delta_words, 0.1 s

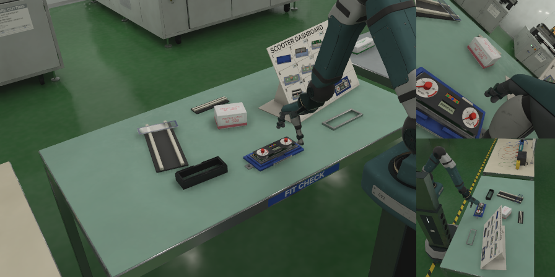R 219 793 1193, 0 100 0, -42 0 91, 96, tips 15 -12 123, 24 106 124, 6 106 125. Base. Camera 871, -4 56 83, 100 7 0

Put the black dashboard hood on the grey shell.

R left 7 away 2 ccw 1 close 11t500514501i500491501m500490500 B500500500
